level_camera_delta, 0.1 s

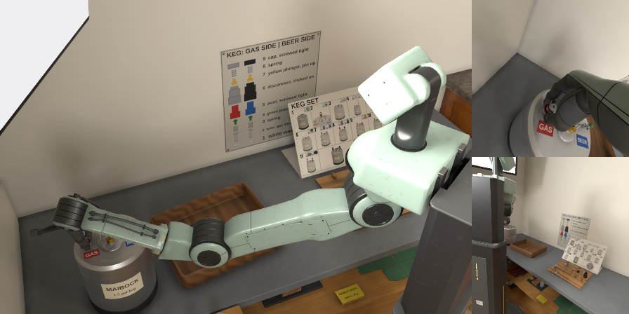R -458 1092 957, 0 100 0, -20 0 98, 16, tips 14 38 148, 31 72 149, 9 74 150, -14 51 68. Base. Camera 2115, -2 64 77, 100 3 0

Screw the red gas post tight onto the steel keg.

R502500502501498499486t502505498i500498499m499496498r500500500 B500500500
